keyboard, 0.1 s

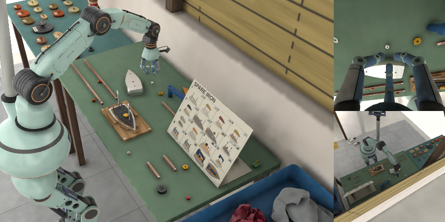R -83 1157 1753, 0 100 0, -23 0 -97, 24, tips 0 -20 147, 17 10 146, -17 10 147. Base. Camera 1246, 0 63 78, 100 0 0

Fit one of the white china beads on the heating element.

> d1 f6 w3
